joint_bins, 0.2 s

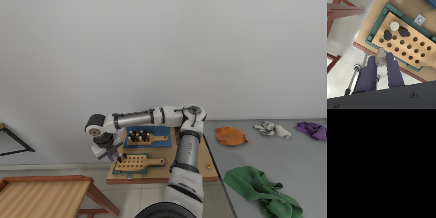R joints 21 95 -87 125 96 -90 56, 534 259 134, 1 0 -100, 75 -66 1, 17. Torso joints 641. Base. Camera 257 4 647, 80 3 -60, 4 -100 0

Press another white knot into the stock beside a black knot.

128 120 116 129 115 133 128 0 128 128 128 128
